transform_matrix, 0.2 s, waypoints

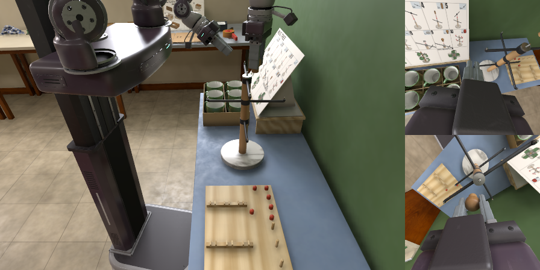R 427 79 403, -1 -1 -100, 26 97 -1, 32. L 311 286 369, 77 -9 -63, -11 -99 0, 4. Base. Camera 446 -699 686, -20 79 -58, 97 22 -4
right matrix: -0.966 0.258 -0.012 0.427 0.258 0.966 -0.011 0.079 0.009 -0.014 -1.000 0.403; gripper: 0.032
left matrix: 0.628 -0.108 0.771 0.311 -0.065 -0.994 -0.087 0.286 0.775 0.005 -0.631 0.369; gripper: 0.004
base: 0.000 0.000 0.000

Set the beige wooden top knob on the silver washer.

right matrix: -1.000 -0.018 -0.006 0.408 -0.018 1.000 -0.003 0.101 0.006 -0.003 -1.000 0.412; gripper: 0.018
left matrix: 0.628 -0.108 0.771 0.311 -0.065 -0.994 -0.087 0.286 0.776 0.005 -0.631 0.369; gripper: 0.007
